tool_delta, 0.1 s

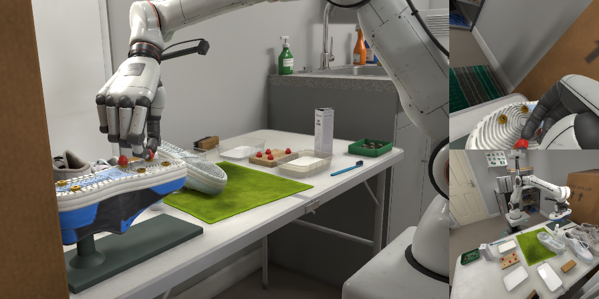R -154 215 808, 0 100 -3, -18 -3 -98, 3, tips 24 48 155, 25 83 157, 9 61 105, -14 57 94, -30 56 85. Base. Camera 1072, -1 24 97, 100 3 0

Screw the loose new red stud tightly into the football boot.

R500500500500500500499t500501499i500498499m500500500r500500500l500500500 B500500500
